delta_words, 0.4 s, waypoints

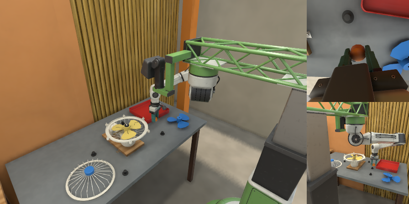R 6 777 1151, 0 100 -1, 49 1 87, 37. Base. Camera 873, 0 48 88, 100 1 0

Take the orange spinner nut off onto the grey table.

R right 4 down 68 away 4 cw 6 close 37 B500500500
